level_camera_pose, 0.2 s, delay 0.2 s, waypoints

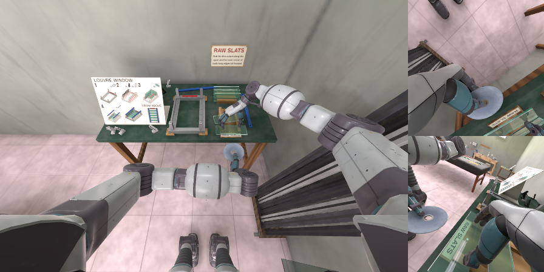R 175 678 573, 0 98 -20, -99 -2 -11, 89, tips 24 1 153, 34 111 155, 10 111 153. L 186 727 367, 13 19 97, 2 -98 19, 0, tips 25 -46 153, 33 -66 154, 10 -62 152. Base. Head 0 54. Camera 727, 0 81 58, 100 0 0
R544670393500598480401498489089t500500500i500500500m500500500 L547682342513519597502402519000t500500500i500500500m500500500 B500500500 E500500

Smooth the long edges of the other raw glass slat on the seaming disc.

R544676392499598478401496489086t497504501i500499500m499500502 L547682345520548585513412546000t493471487i498512495m497510495
